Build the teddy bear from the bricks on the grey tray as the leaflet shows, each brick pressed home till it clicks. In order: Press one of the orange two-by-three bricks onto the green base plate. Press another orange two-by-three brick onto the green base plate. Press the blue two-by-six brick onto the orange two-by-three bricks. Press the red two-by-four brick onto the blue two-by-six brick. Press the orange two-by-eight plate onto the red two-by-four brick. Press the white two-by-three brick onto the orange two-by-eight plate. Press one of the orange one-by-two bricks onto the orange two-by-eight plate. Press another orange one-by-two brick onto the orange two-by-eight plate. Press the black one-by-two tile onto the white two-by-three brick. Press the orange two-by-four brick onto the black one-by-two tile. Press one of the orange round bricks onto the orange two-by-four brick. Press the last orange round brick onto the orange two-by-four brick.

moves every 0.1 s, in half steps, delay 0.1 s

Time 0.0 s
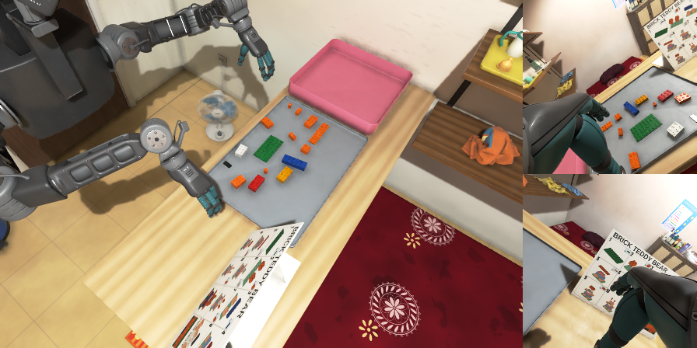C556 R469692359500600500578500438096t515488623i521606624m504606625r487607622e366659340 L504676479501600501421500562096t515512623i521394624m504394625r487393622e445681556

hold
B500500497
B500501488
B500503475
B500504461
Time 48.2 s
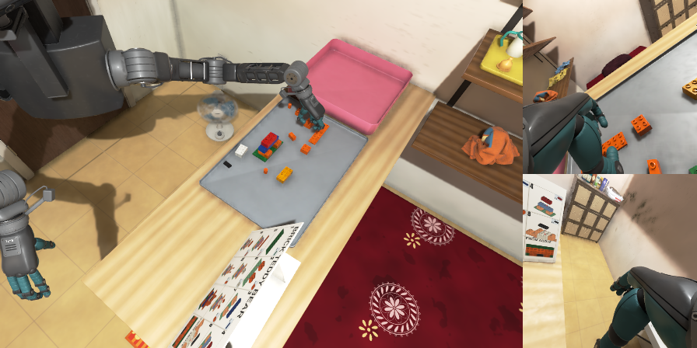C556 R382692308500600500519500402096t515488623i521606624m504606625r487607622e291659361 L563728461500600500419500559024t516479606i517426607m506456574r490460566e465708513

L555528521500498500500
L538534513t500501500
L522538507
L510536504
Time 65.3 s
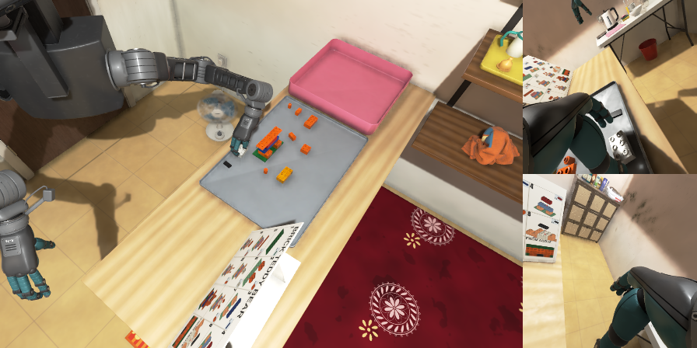C556 R382692308500600500519500402096t515488623i521606624m504606625r487607622e291659361 L495735441501600500548500588068t515495625i524412626m506412625r490460566e450714522

L500550500t500490500i500511500m500512500
L500546500t500490500i500511500m500512500
L500524500t500490500i500512500m500512500
Lt500491500i500505500m500505500
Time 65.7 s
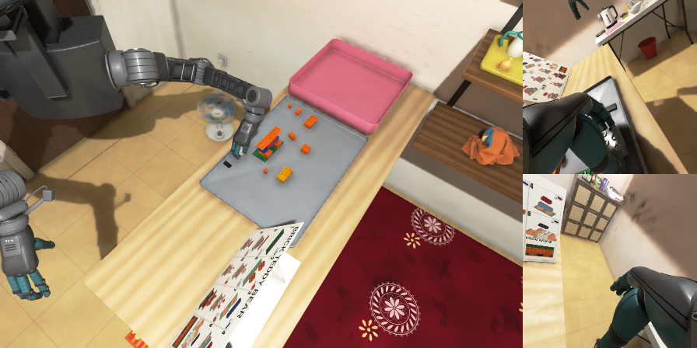C556 R381692308500600500519500402096t515488623i521606624m504606625r487607622e291659361 L495743441501600500548500588048t515486625i524423626m506423625r490460566e448716522

Lt500502500m500499500
Lt500486498i499507499m500507498r500500498
Lt502470492i498516496m499516495r500500497
Lt504458485i498522494m499521492
Lr500500497
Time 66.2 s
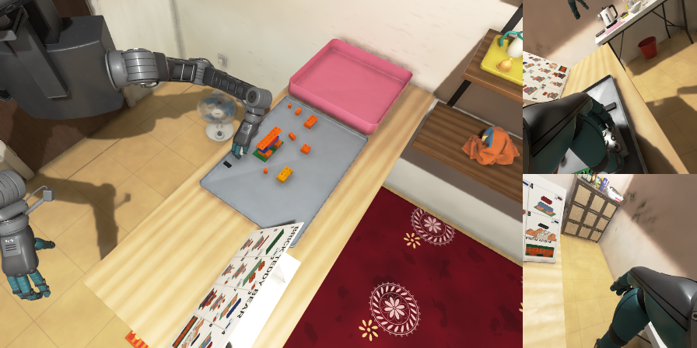C556 R381692308500600500519500402096t515488623i521606624m504606625r487607622e291659361 L495743441501600500548500588042t515483625i523426625m506426625r490460564e448716522

Lt504457484i498524493m499523492r500500497
L500488500t504459485m499522492
L500468500t503462487i498522494m499521493r500500497
L502442500t502466489i498519495m500518494e520482502
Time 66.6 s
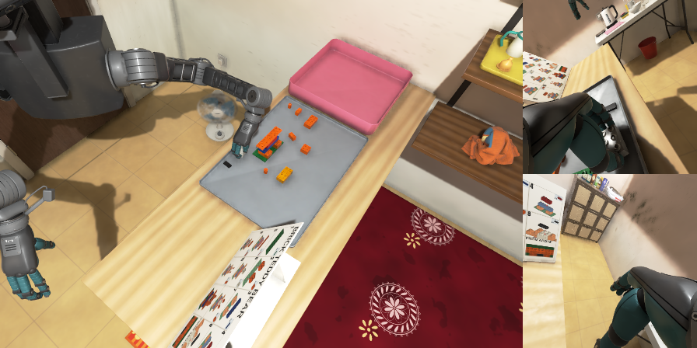C556 R381692308500600500519500402096t515488623i521606624m504606625r487607622e291659361 L495742441501600500548500588041t515482625i524426625m506427625r490460561e448716522

L506420502500498500500t502470492i499517496m500516495r500499497e528476499
L518414502500480500500t502473493i499515497m500514496r500499497
L532424503500452500500t502475494i499514497
L542444505500432500500t501476494i498513497m500513496r500499498
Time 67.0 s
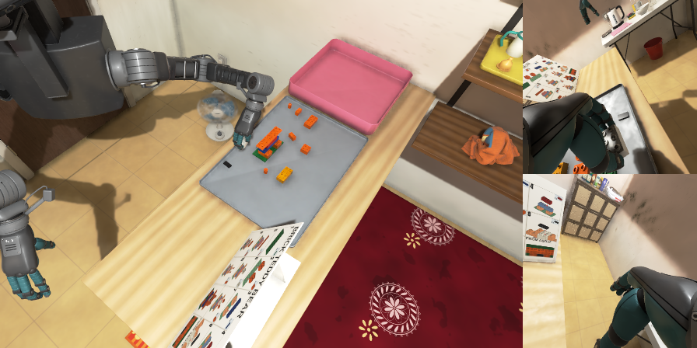C556 R382692308500600500519500402096t515488623i521606624m504606625r487607622e291659361 L497726441501600500540500592042t515483624i524427625m506426625r490459557e452713522

L546464509500424500500t501477495
L550478509500422500500t502474494i498514497m499514496r500498499
L552486509500420500500t502470492i499516496m499516495
L552490507500422500500t503467491i499517496m499517495e490522488
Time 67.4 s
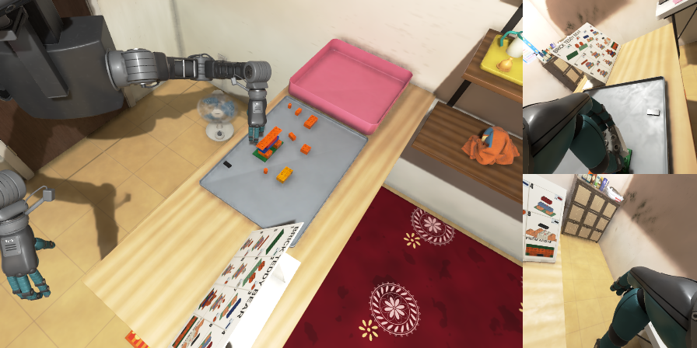C556 R381692308500600500519500402096t515488623i521606624m504606625r487607622e291659361 L507719443501600500488500599042t515484624i523427625m506427625r490457556e451713523

L552494507500422498500t503466491i499518496e496526482
L552498507500424498500m499517494
L556504509500428498500i498517496
L550512509500442500500t503468492i498516496m499516495
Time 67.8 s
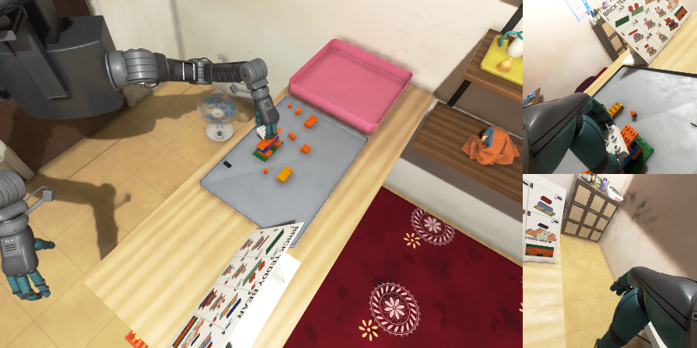C556 R381692308500600500519500402096t515488623i521606624m504606625r487607622e291659361 L517718444500600500439500579042t515484624i524427625m506427625r490457555e450716520

L536522505500462500500t503470492i498515496m500515495
L518524502500480498500t503471493i498514497m500514496
L504516500500492498500
Lt502472494
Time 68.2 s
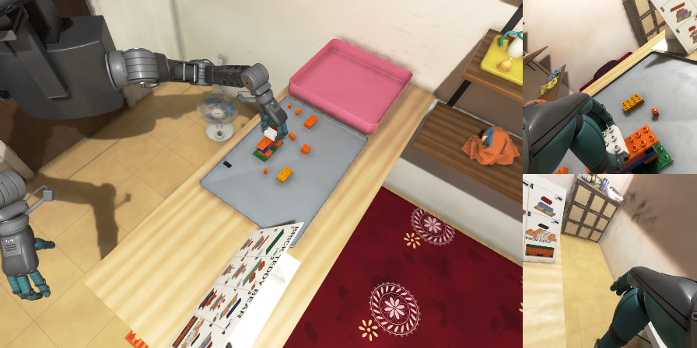C556 R382692308500600500519500402096t515488623i521606624m504606625r487607622e291659361 L524722445501600500421500562042t515484624i524427625m507427625r490457555e451717519

hold
Lt502473494i499514497m499513496
Li499513497
L500504498502502500500t502473494
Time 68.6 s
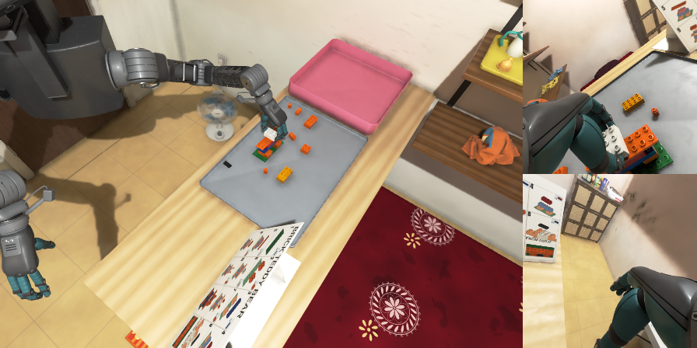C556 R382692308500600500519500402096t515488623i521606624m504606625r487607622e291659361 L524722445501600500421501562042t515484624i524427626m506427626r490457555e450717519

L502508498502504498500t502472494
L502510498t502471493i498514497m500514495
L500510500
L500508500
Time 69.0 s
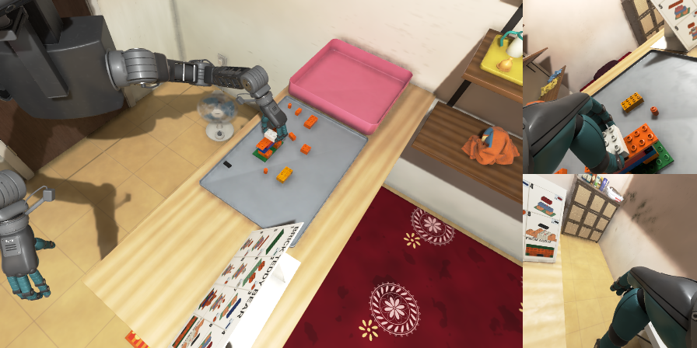C556 R382692308500600500519500402096t515488623i521606624m504606625r487607622e291659361 L524724445502600501422501563042t515484624i523427626m507427625r490457555e450717519

L500506500
L500504500
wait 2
L498508502
L498516502502500502500
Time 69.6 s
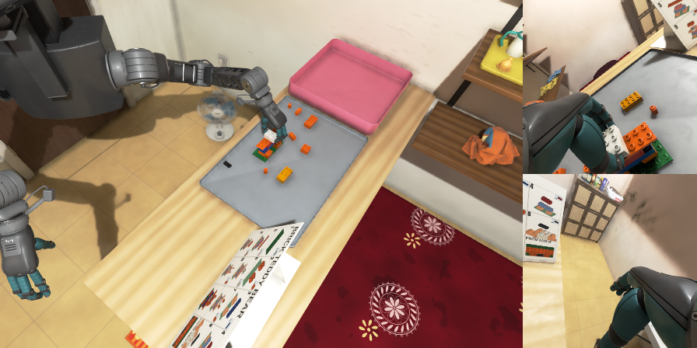C556 R382692308500600500519500402096t515488623i521606624m504606625r487607622e291659361 L524725445502600501422501563042t515484624i523427626m507428625r490457555e449717519

L496520502
L494522504t502470492m499514495
L492522504500500502500i499515496
L492526504t502469492m499515495
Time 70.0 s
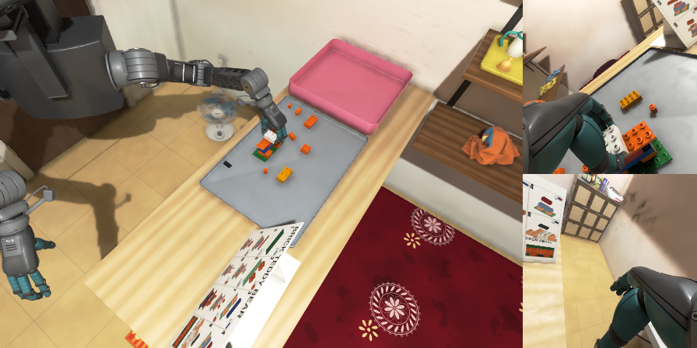C556 R382692308500600500519500402096t515488623i521606624m504606625r487607622e291659361 L524726445502600502422500563042t515484624i523427625m507428625r490457555e449718520

L492524504502500504500t502467491i499517496m499516495
Lt503464490i498518496m499517495
L494518504t503463489i498519495
L494512504500500502500
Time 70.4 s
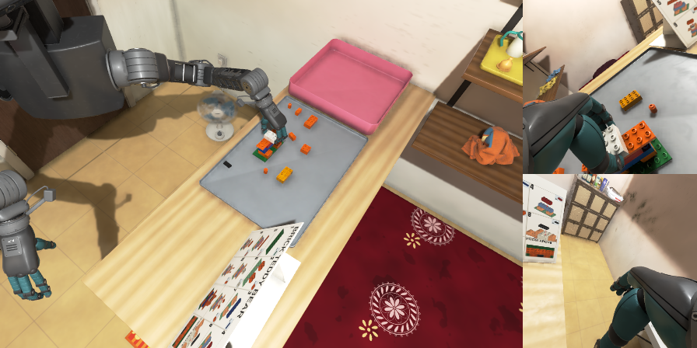C556 R382692308500600500519500402096t515488623i521606624m504606625r487607622e291659361 L524726445501600502422500563042t515484624i524428625m506428624r490457555e449718520

L496508502500500500500i498518495
L498504502t503464490
L500502502
Lt503466491i499517496m500516495
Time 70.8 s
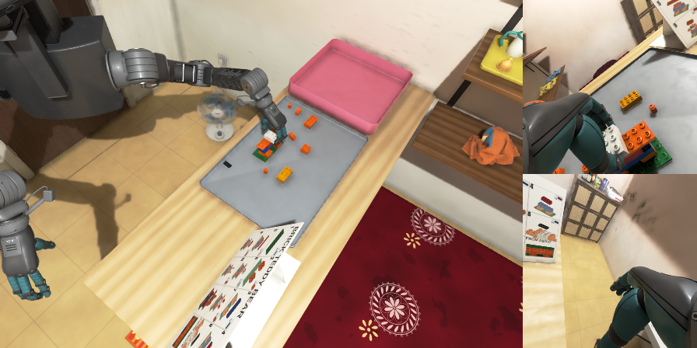C556 R382692308500600500519500402096t515488623i521606624m504606625r487607622e291659361 L524726445502600501423500563042t515484624i523428625m506428625r490457555e449718520

Lt502468492i499516496
Lt502469492m499515495
Lt502470493i498515497m499514496
Lt501484498i499508499m500507498
Lt501500500i501500500m501500500
Lt500502500i500498500m500498500
L498504500t500504500i500496500m500496500
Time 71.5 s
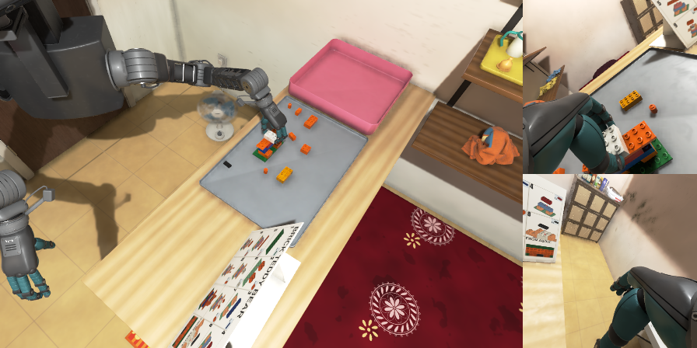C556 R382692308500600500519500402096t515488623i521606624m504606625r487607622e291659361 L524726445502600502423500563044t516485624i524427626m507427625r490457555e449718519

Lt499508500i499490500m500490500r500501502
Lt499505500i500490500m500490500r500501505
Lt499502500i500494500m500494500r500501506
Lt500498500i500499500r500501505
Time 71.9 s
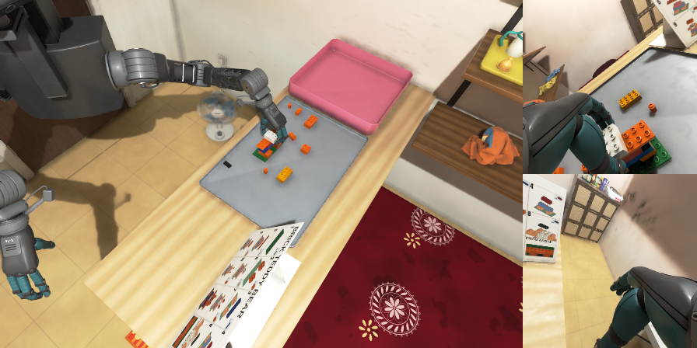C556 R381692308500600500519500402096t515488623i521606624m504606625r487607622e291659361 L524726445501600502422500563059t515492624i524418626m507418625r490458558e449718519

Lr500501505
Lr500502504
Lr500501503
hold
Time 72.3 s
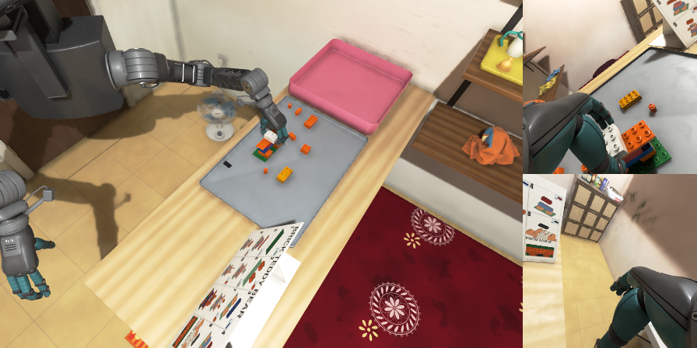C556 R381692308500600500519500402096t515488623i521606624m504606625r487607622e291659361 L524726445501600502422500563059t515490624i524417626m507416625r490459564e449718519

L500492500
L500476500m499500500
L500464500
L502460500
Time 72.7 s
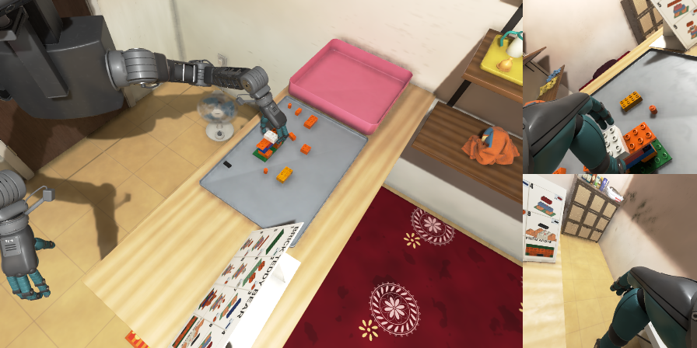C556 R381692308500600500519500402096t515488623i521606624m504606625r487607622e291659361 L524723445501600502422500563059t515490624i524417626m506416625r490460566e450717519

L500468500
hold
hold
L500500500
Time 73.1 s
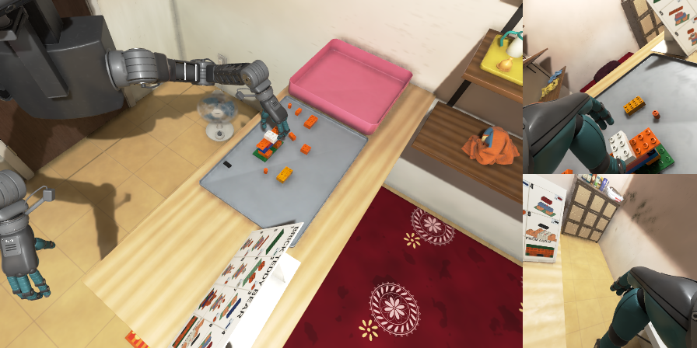C556 R382692308500600500519500402096t515488623i521606624m504606625r487607622e291659361 L524718445501600502422500563059t515490624i524417626m506416625r490460566e453716519

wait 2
Lt500502500i499497500m500505499
Lt500509501i497489501m499521490
Lt500517500i494483500m499534472
Lt500519499i494482498m500533458
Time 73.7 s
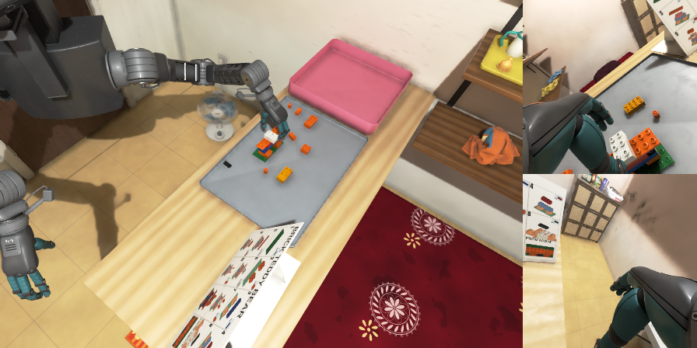C556 R381692308500600500519500402096t515488623i521606624m504606625r487607622e291659361 L524718445501600502422500563060t515493625i522412626m506424623r490460566e453716518

Lt500513498i495489497m501517464
Lm501506478
hold
Lm500501496
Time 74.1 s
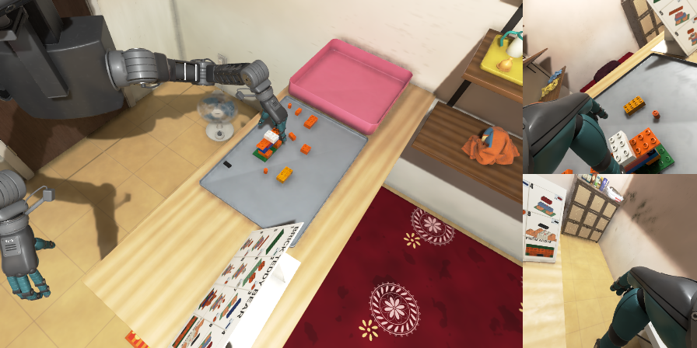C556 R381692308500600500519500402096t515488623i521606624m504606625r487607622e291659361 L524718445501600502422500563071t515511623i516395624m506456578r490460566e453716519

L502500502t500495501i499506501
L508502506t500489501i499511501
L516504512500502500500t500486501i500512501e500494504
L524504517500506500500t500487500i500509499e502492504
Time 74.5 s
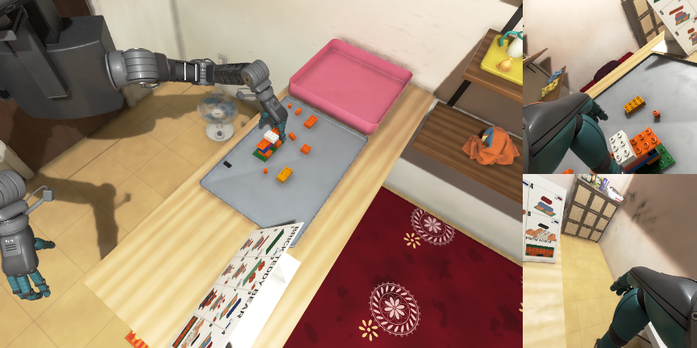C556 R381692308500600500519500402096t515488623i521606624m504606625r487607622e291659361 L524718446501600502422500563063t515507624i515401626m506457574r490460566e453716519

L533504523498508500500t500488500i500510500
L539506527498512500500t500493500i500506500
L543508531500514500500t500488500i500513500m500500499r500500499
L547510533500518500500t500496500i500504500m501500500r500500501
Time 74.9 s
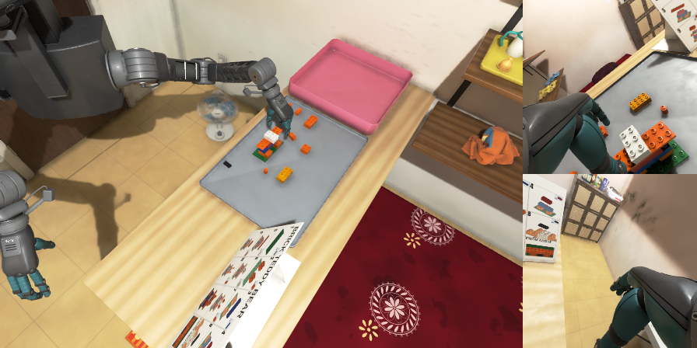C556 R382692308500600500519500402096t515488623i521606624m504606625r487607622e291659361 L530719450501600501426500567041t515491624i515414625m506457574r490460566e454714519

L551512535500520500500i500503500m501500500
L551518535500520500500t501483498i502517498m500500498r500500499
L549522535500520500500t499500500i500501500m499500500r500501500
L541528529498518500500t500503500r500501500
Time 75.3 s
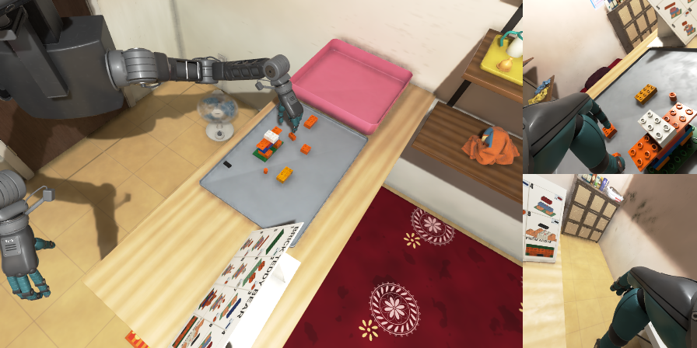C556 R382692308500600500519500402096t515488623i521606624m504606625r487607622e291659361 L540722456501600501436500577029t515484624i515423625m507457574r490460566e457713518

L533532523498514500500r500500501
L520536516500510500500
L510534510500508500500
L504532504i500499500
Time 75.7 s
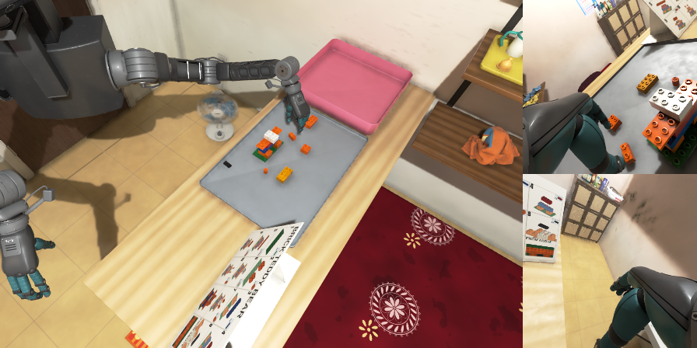C556 R382692308500600500519500402096t515488623i521606624m504606625r487607622e291659361 L547728461500600500444500583033t515486624i515421625m506457574r490460566e459712516

L502530500
L500524500
L500520500
L500512500
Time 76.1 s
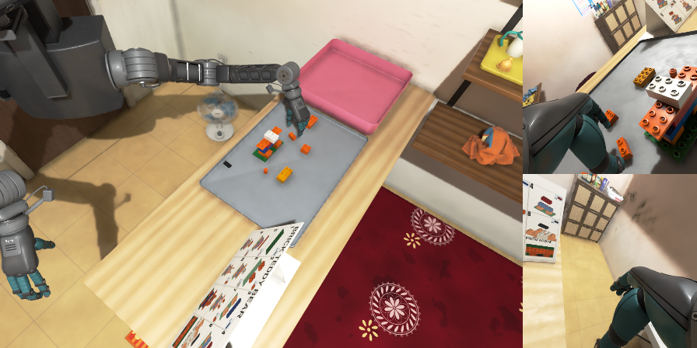C556 R381692308500600500519500402096t515488623i521606624m504606625r487607622e291659361 L548734462500600500446500584034t515487624i515420625m506457574r490460566e458714516

hold
hold
L500524500t500494500i500506500
L500546502t500488500i500512500
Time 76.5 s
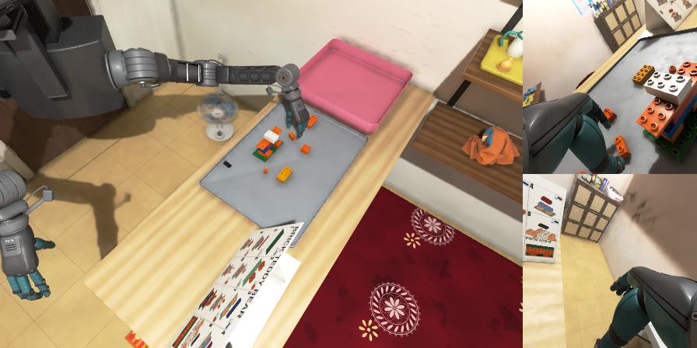C556 R382692308500600500519500402096t515488623i521606624m504606625r487607622e291659361 L548735462501600500446501584034t515487624i515420625m506457574r490460566e457714516

L498546502t500488500i500512500
L498524500t500489500i500512500e494502504
Lt500492500i500506500
Lt500499499i500504499
